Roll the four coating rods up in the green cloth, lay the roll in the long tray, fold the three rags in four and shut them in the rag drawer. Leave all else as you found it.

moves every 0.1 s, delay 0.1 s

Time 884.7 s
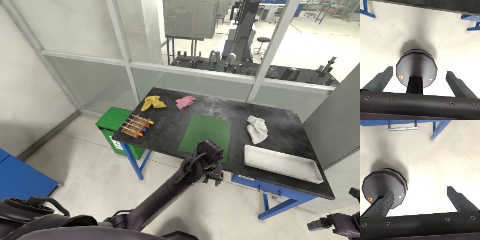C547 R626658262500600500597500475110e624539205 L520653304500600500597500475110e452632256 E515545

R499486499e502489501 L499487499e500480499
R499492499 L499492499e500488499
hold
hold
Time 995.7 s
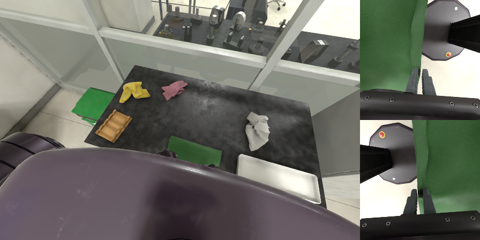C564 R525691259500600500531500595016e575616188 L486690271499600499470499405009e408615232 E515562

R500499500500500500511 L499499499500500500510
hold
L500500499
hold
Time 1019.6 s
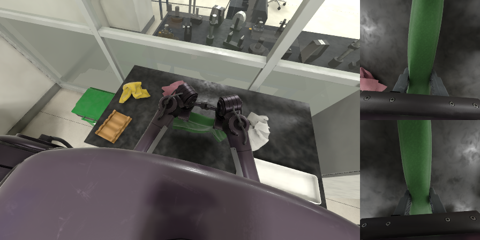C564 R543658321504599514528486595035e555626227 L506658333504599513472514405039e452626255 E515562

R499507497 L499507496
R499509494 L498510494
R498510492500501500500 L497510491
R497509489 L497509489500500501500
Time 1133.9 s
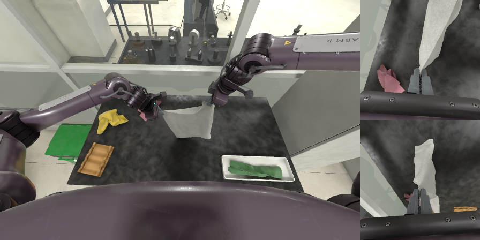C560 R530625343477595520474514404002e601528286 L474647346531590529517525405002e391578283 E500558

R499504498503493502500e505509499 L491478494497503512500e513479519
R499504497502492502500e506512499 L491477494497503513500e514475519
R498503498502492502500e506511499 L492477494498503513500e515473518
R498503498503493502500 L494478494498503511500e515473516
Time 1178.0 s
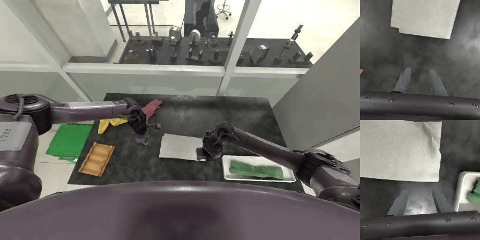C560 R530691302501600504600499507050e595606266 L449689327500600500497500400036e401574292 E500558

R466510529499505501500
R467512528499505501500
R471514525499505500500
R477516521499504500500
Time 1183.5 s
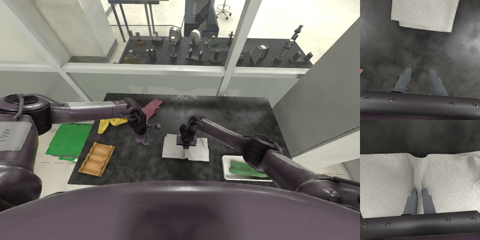C560 R507709323500600500600500494009e564611280 L449689327500600500497500400036e401574292 E500558

R502502498500500500495
R502502498500500500495
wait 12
R501497499
R502494499
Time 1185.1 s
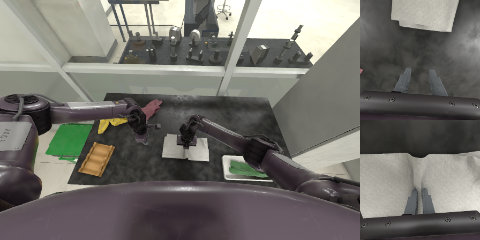C560 R507708323500600500600500494008e564611280 L449689327500600500497500400036e401574292 E500558

R502487499
R502480498
R501474497
R501471496499500499500
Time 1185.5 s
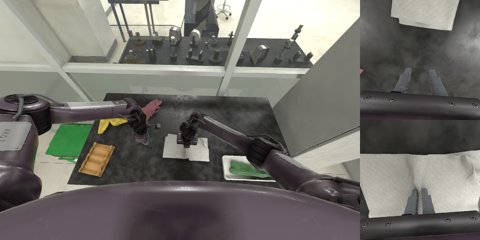C560 R507702323500600500600500494008e566611279 L449689327500600500497500400036e401574292 E500558

R503471496
R503471495
R504470493e509490509
R505469491500500500500e514480517
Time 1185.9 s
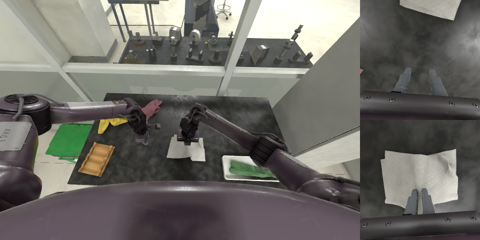C560 R508689321500600500600500494008e569610280 L449689327500600500497500400036e401574292 E500558

R507471488e518471522
R509475486e519468522
R510479485e517472517
R511482483499499500500e516478510
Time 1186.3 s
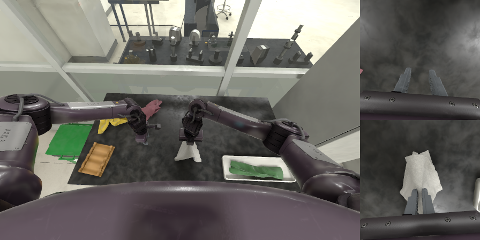C560 R511677316500600500600500493008e577599288 L449689327500600500497500400036e401574292 E500558

R513484480e517482505
R514486477500498500500e518484502
R514489477e516485501
R513492480e514486500
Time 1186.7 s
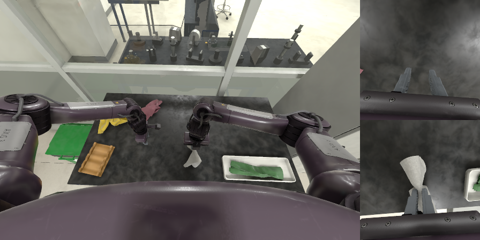C560 R517670306500600500600500496008e587588290 L449689327500600500497500400036e401574292 E500558

R509495485500499500500e509489501
R505497490e505492501
R503499495e502496501
hold
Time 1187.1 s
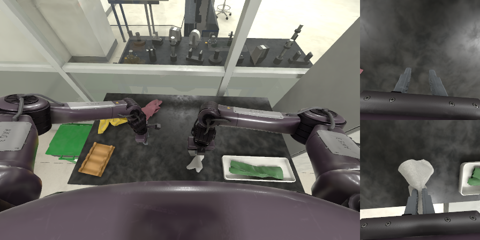C560 R520669302500600500600500497008e590585290 L449689327500600500497500400036e401574292 E500558

hold
hold
hold
hold
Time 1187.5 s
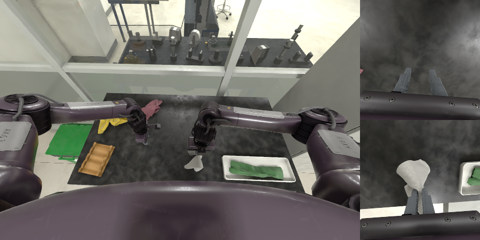C560 R520669302500600500600500497008e590585290 L449689327500600500497500400036e401574292 E500558

hold
hold
hold
hold
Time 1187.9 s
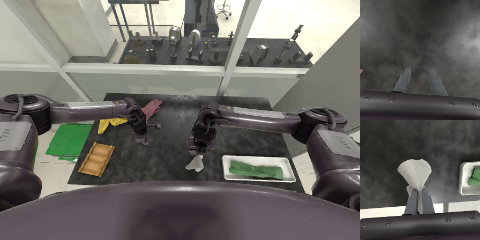C560 R520669302500600500600500497008e590585290 L449689327500600500497500400036e401574292 E500558

hold
hold
hold
hold
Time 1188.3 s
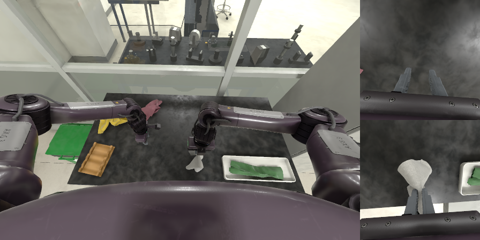C560 R520669302500600500600500497008e590585290 L449689327500600500497500400036e401574292 E500558

hold
hold
hold
hold
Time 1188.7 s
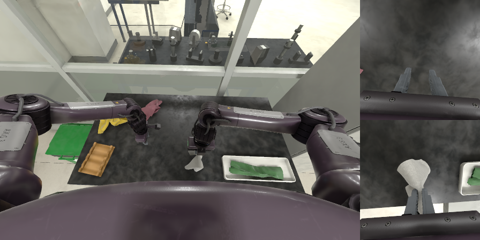C560 R520669302500600500600500497008e590585290 L449689327500600500497500400036e401574292 E500558

hold
hold
hold
hold
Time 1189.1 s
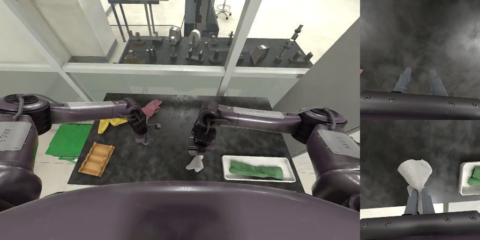C560 R520669302500600500600500497008e590585290 L449689327500600500497500400036e401574292 E500558

hold
hold
hold
hold
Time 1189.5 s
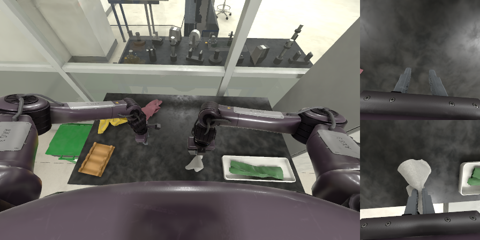C560 R520669302500600500600500497008e590585290 L449689327500600500497500400036e401574292 E500558

hold
hold
hold
hold
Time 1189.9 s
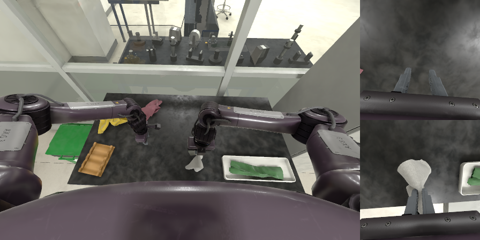C560 R520669302500600500600500497008e590585290 L449689327500600500497500400036e401574292 E500558

hold
hold
hold
hold
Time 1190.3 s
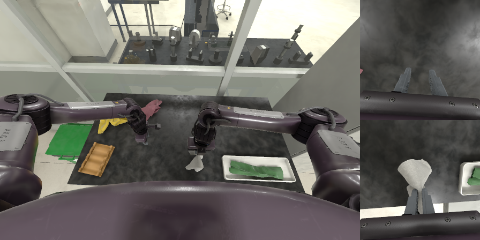C560 R520669302500600500600500497008e590585290 L449689327500600500497500400036e401574292 E500558

hold
hold
hold
hold
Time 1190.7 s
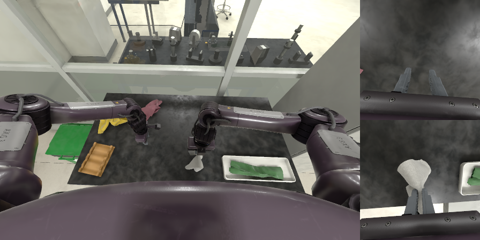C560 R520669302500600500600500497008e590585290 L449689327500600500497500400036e401574292 E500558

hold
hold
hold
hold
hold
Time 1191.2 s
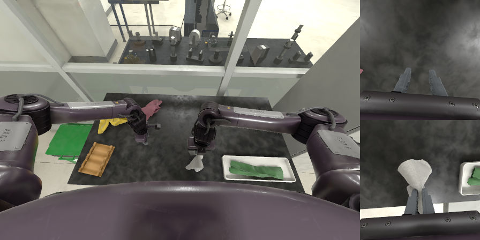C560 R520669302500600500600500497008e590585290 L449689327500600500497500400036e401574292 E500558

hold
hold
R501499494
R503499488e502495501
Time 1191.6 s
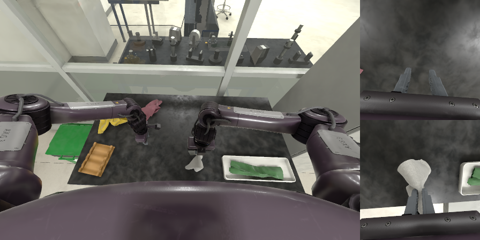C560 R520669302500600500600500497008e590585290 L449689327500600500497500400036e401574292 E500558

R506500479e505488503
R508500470e507486502
R510501463e511501492
R513502459499500500500e516525473
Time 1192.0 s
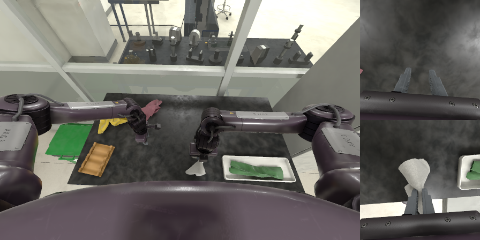C560 R522669293500600500600500497008e593581291 L449689327500600500497500400036e401574292 E500558

R515503459e519533464
R517503461e519522467
R517504462500500501500
R517504462500500502500
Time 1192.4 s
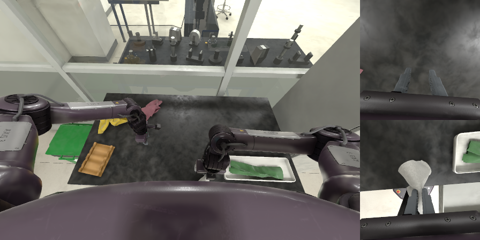C560 R528670276500600499600500497008e600592278 L449689327500600500497500400036e401574292 E500558

R518506461500500504500
R519509459500500506500
R521510460500500506500
R523511465500500506500
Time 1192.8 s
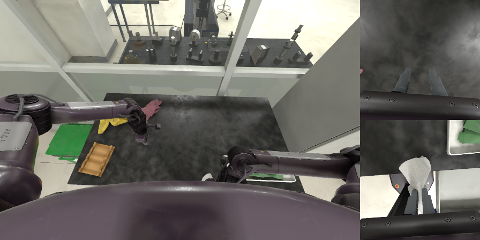C560 R538674256494600499600506497008e619584255 L449689327500600500497500400036e401574292 E500558

R525513473500500508500
R527515482501500509500
R531517488501500510500
R534519491501500511500
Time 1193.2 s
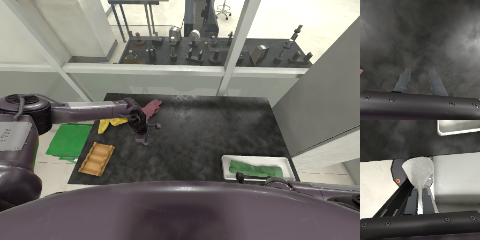C559 R547679247484599499599516496008e626570242 L449689327500600500497500400036e400574293 E500558

R533522494501500512500
R529524495501500512500
R521525497500500510500
R513525498500500508500
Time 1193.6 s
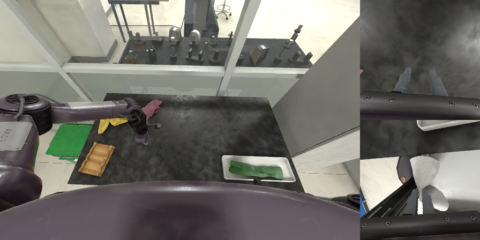C560 R562689244467594500594533497008e628561236 L449689327500600500497500400036e401574293 E500558

R506520499500500506500
R503512499500500504500
R500505499
R499501499
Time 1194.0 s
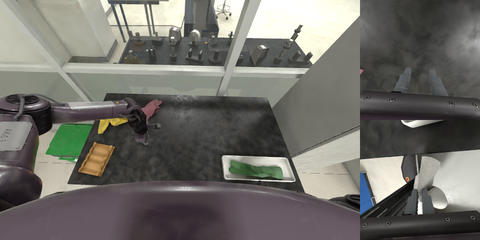C560 R566698244458591500591542497008e627566238 L449689327500600500497500400036e400574293 E500558

hold
hold
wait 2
R498500500
hold
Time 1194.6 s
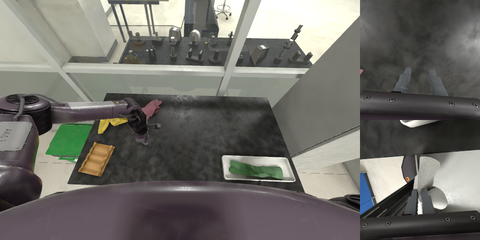C560 R566698244458591499591542497008e627567238 L449689327500600500497500400036e400574293 E500558

hold
hold
hold
hold
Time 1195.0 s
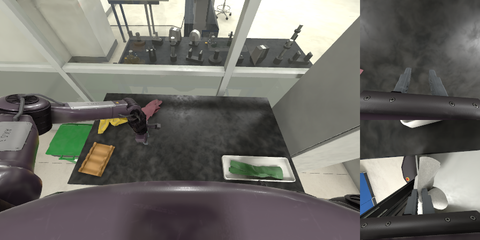C560 R566698244458591499591542497008e627567238 L449689327500600500497500400036e400574293 E500558

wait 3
R501502499
R504506499500500501500
R508511499500500502500
R511516499500500502500
R515519499501500502500
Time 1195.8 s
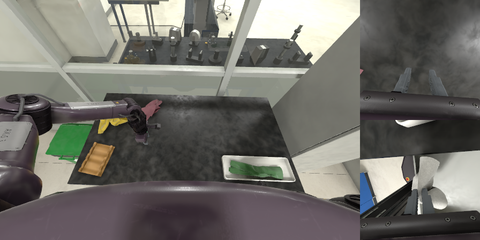C560 R569702244456590499590544496008e627570239 L449689327500600500497500400036e401574293 E500558

R518521499501500503500e496513508
R520521499
R521519500
R523519498
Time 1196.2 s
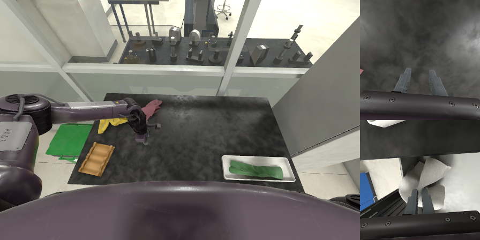C560 R577712244453588500588547497008e624576241 L449689327500600500497500400036e400574293 E500558

R524518499
R524518499
R524518499
R523518500500500499500
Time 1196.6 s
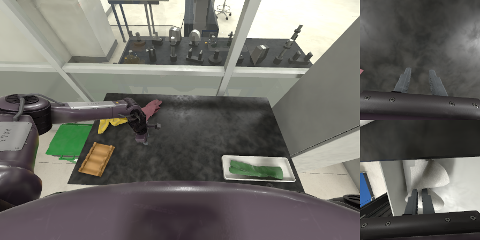C560 R587719244453588500588547497008e623581242 L449689327500600500497500400036e400574293 E500558

R523519500
R523519499500500498500
R522519498500500497500
R520518499500500496500
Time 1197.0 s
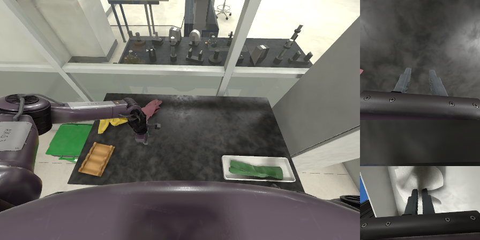C560 R597728244454589499589546497008e619589242 L448689327500600500497500400036e400574293 E500558

R517515499500500497500
R512511499500500498500
R507506499
R502502500
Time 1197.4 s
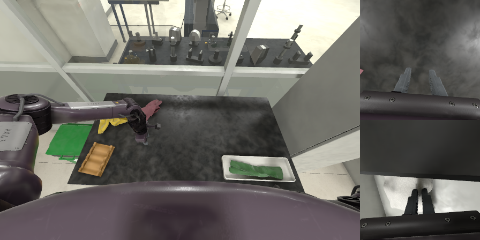C560 R605735244457590499590543497008e615596242 L448689327500600500497500400036e400574293 E500558

hold
hold
R500499499
hold
R499495499
